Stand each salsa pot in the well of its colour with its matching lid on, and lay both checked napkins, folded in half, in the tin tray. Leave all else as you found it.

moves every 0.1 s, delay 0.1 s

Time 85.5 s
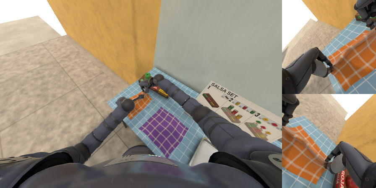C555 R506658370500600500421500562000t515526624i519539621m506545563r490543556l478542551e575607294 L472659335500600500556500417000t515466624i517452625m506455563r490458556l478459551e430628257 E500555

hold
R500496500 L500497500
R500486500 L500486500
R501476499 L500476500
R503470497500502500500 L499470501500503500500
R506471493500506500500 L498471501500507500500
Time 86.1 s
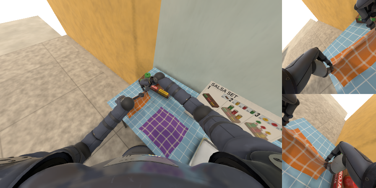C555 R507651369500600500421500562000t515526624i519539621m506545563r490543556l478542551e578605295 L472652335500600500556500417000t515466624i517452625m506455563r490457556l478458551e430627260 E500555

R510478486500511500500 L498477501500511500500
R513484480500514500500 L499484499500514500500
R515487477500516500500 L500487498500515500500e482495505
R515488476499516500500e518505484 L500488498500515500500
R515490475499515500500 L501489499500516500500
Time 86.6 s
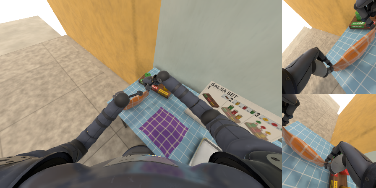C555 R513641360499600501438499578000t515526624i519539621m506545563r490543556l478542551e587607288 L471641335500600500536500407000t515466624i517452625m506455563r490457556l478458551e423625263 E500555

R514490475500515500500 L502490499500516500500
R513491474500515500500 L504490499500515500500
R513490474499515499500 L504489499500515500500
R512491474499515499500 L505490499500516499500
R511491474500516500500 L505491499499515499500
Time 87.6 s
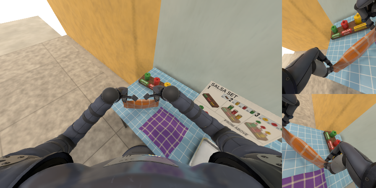C555 R525631334499600500487500599000t515527624i519539621m506545563r490543556l478542551e593615272 L476631333500600500482500402000t515466624i517452624m506455563r490457556l478458551e413620268 E500555

R500500499500501499500
R500500500
hold
hold
hold
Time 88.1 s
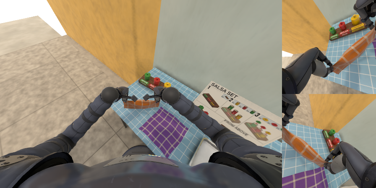C555 R525631333500600500488500599000t515527624i519539621m506545563r490543556l478542551e593615272 L476631333500600500481500402000t515466624i517452624m506455563r490457556l478458551e413619268 E500555

hold
hold
B495500495
B484500482
B470501465
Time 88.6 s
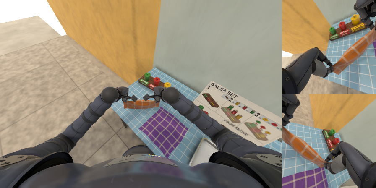C555 R526631333500600500488500599000t515527624i519539621m506545563r490543556l478542551e594615269 L476631333500600500481500402000t515466624i517452624m506455563r490457556l478458551e413619266 E500555

L502497495 B458502449
R503497494 L503497495 B448503439
B442504433
B440504431
B443504434
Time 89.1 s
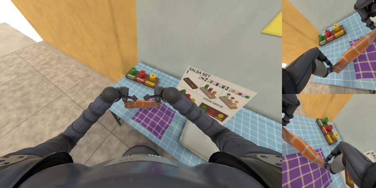C555 R526631333500600500488500599000t515527624i519539621m506545563r490543556l478542551e594615266 L476631334500600500481500402000t515466624i517452624m506455563r490457556l478458551e414620267 E500555

B448503440
B456502450
R499501502 B468501464
L498501502 B482501479
R498502504 B494501491
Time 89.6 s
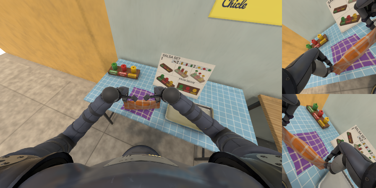C555 R526630334500600501488499599000t515527624i519539621m506545563r490543556l478542551e593615273 L476631334500600501481501402000t515466624i517452624m506455563r490457556l478458551e412620270 E500555

R497502505 B500501488
B502501474
R501500500 B501501457
B500501445
R503499498 L503499498 B499501436
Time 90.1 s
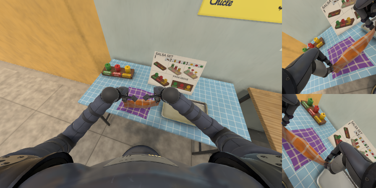C555 R526631333500600500488500599000t515527624i519539621m506545563r490543556l478542551e595615270 L476631333500600500481500402000t515466624i517452624m506455563r490457556l478458551e414619269 E500555

B500501430
R500500500 B500501427
B500501427
B500501429
B501501435
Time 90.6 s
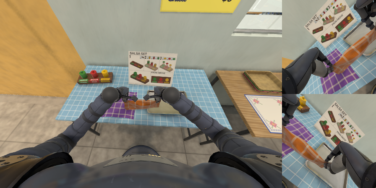C555 R526631333500600500488500599000t515527624i519539621m506545563r490543556l478542551e595615269 L476631333500600500481500402000t515466624i517452624m506455563r490457556l478458551e414620270 E500555

B501501444
B500501455
B500501468
R499500500 B501501483
R498500500 L498500499
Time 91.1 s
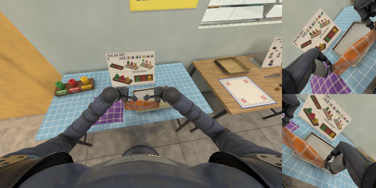C555 R526631333500600500488500599000t515527624i519539621m506545563r490543556l478542551e593615272 L476631333500600500481500402000t515466624i517452624m506455563r490457556l478458551e413620268 E500555

hold
hold
hold
hold
B500500500
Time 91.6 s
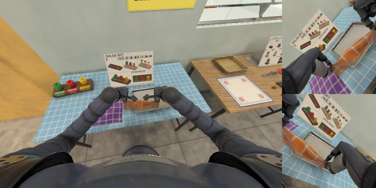C555 R525631333500600500488500599000t515527624i519539621m506545563r490543556l478542551e593615272 L476631333500600500481500402000t515466624i517452624m506455563r490457556l478458551e413620268 E500555

hold
hold
hold
hold
R511498505500498500500 L511498501500498500500
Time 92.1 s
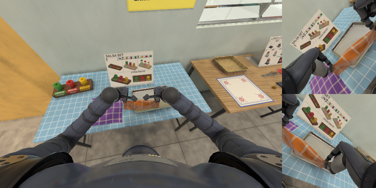C555 R525631333500600500488500599000t515527624i519539621m506545563r490543556l478542551e593615272 L476631333500600500481500402000t515466624i517452624m506455563r490457556l478458551e413620268 E500555

R523497511500496500500 L523497503500496500500
R536502516500494500500 L536502505500494500500
R543509519500492500500 L544509507500492500500
R544513520500492500500 L546512507500492500500
R541513519500493500500 L543513506500493500500
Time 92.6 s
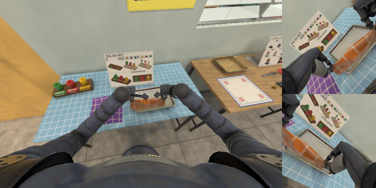C555 R541633341500600500478500598000t515527624i519539621m506545563r490543556l478542551e608607267 L492633336500600500491500400000t515466624i517452624m506455563r490457556l478458551e431623273 E500555

R532511515500494501500 L534511504500494500500
R523508511501495500500 L524508503501495500500
R512504506 L512505502
hold
R500500500
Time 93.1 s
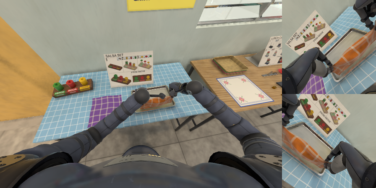C555 R554637347500600501470499595000t515527624i519539621m506545563r490543556l478542551e614602264 L506638338500600500499500400000t515466624i517452624m506455563r490457556l478458551e442623275 E500555

hold
hold
hold
hold
R499500500
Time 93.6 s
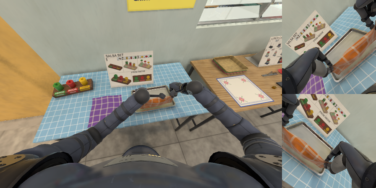C555 R554637347500600501470499595000t515527624i519539621m506545563r490543556l478542551e614602264 L506638338500600500499500400000t515466624i517452624m506455563r490457556l478458551e442623275 E500555

R499502500 L500502500
R499512501 L499512500
R499522502 L499522502e493502495
R498528505 L498528506e492502496
R497528510 L497528510
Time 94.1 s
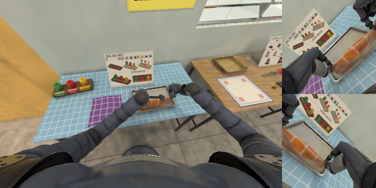C555 R554643347500600501470499595000t515527624i519539621m506545563r490543556l478542551e612605263 L505644338500600500499500400000t515466624i517452624m506455563r490457556l478458551e440624273 E500555

R496525516 L496525516
R495521522 L495521522
R495519525 L495519525
R495518525 L495519526
R496518524 L496518524
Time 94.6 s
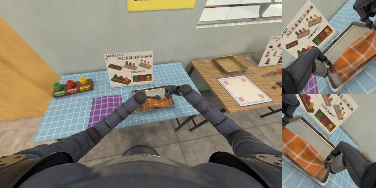C555 R552656358500600500470500595000t515527624i519539621m506545563r490543556l478542551e604609269 L503656349500600500499500400000t515466624i517452624m506455563r490457556l478458551e440623276 E500555

R496519522 L496518521
R496518520 L496518520
R496518518 L496519519
R497518518 L496518518
R497518518 L496518517
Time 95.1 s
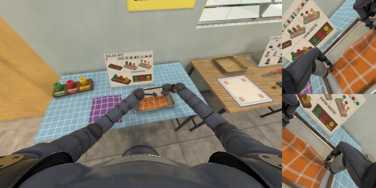C555 R549666369500600500470500595000t515527624i519539621m506545563r490543556l478542551e595611277 L501666360500600500499500400000t515466624i517452624m506455563r490457556l478458551e442620280 E500555

R497517516 L497517516
R497514513t502517495i502490494 L498513513500500500500i504520490
R499508507t501514497i500498499m500500503r500499502l500499501 L499507507t502486495i502511495m500501503r500501502l501501502
Rt501508499i498514503m500498507r500498505l501498505 Lt501497499i499494501m500502507r500502506l501501503
Rt500503501i497520504m500499507r500496507l501498507 Lt501503500i498485501m500500508r500501506l501502507
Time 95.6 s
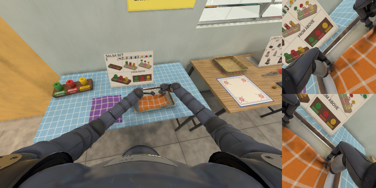C555 R548673375500600501470500595000t514528624i518541622m507545564r490543557l478541552e590611281 L500673366500600500499500400000t514466624i517452625m506456564r490458557l478459552e445619282 E500555

Ri497523503m500500506r500498507 Lt501505500i498484500m500499507r500501504
Rm500500506l500499504 Lm500500505r500500502l500501504
Ri499506501m500499503r500501503l500500502 Li500495500r500500502l500501503
Rm500500502 Lr500500502l500500501
R499500501i500499500r500500501 L499500502r500500502l501500501
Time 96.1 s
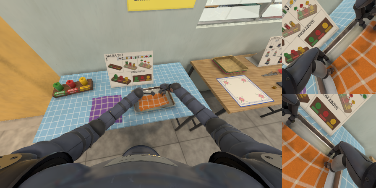C555 R548673375500600501470499595008t515530625i515564626m507543574r490540565l479539559e590611281 L500673366500600500499500400008t515470624i516436625m506457574r490459564l478461559e445619282 E500555

R498500508 L498500508i500501500r500500502
R497500516 L497500515i499501500
R496501519 L497501519r500501501
R496499518 L497499518
R497488512 L498488512e498492511
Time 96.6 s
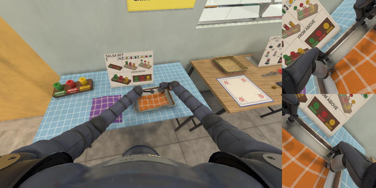C555 R547673382500600501470500595008t515530625i515564625m507544574r490540566l479539559e585609287 L499673373500600500499500400008t515470624i515437625m506457574r490460566l479461559e447616287 E500555

R499476506 L499476506
R500465501 L499466501
R501459500t500496500i499504500 L500459500t500506500i500494500
R500456500t500487500i499513500e514487505 L500456500t500514500i500485500
R499455498499500500500t500479500i500520500 L499455499t500521500i500479500
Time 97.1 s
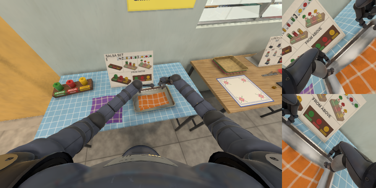C555 R547655384500600501470499595015t515526625i515568625m507544574r490540566l479539559e590605289 L498655375500600500499500400017t515476624i515431625m506457574r490460566l479461559e444613291 E500555

R496454493i500517500 L496454493
R493457484499501501500 L493457486500501500500
R487468468500503500500 L486468474500503500500
R482481455500505500500 L480481464499505500500e467507487
R479490449500506500500i500501500 L478490459499506500500e461506484
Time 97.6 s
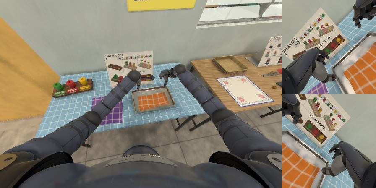C555 R542637374500600501473499596040t515509625i515585625m507544574r490540566l479539559e596604285 L494637367500600501496501400041t515492624i515415625m506457574r490460566l479461559e434614289 E500555

R478493449499506500500 L477494458499506500500e463506480
R478495449499506500500 L478495457499506500500
R479495449499505500500 L479495458499506500500
R479496450499505500500 L479495459500505500500
R480496454499505500500 L480496462500505500500
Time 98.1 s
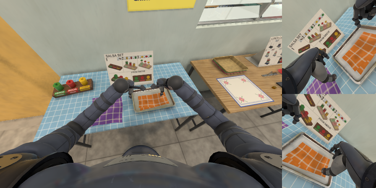C555 R531632347500600501483499599041t515508625i515585625m507544574r490540566l479539559e596611275 L482633345500600501486501401041t515492624i515415625m506457574r490460566l479461559e416617276 E500555

R484497464499504500500 L484497471499504500500
R489498475 L490498481499503500500
R495499488499501500500 L496499491
hold
R500501501500500500500
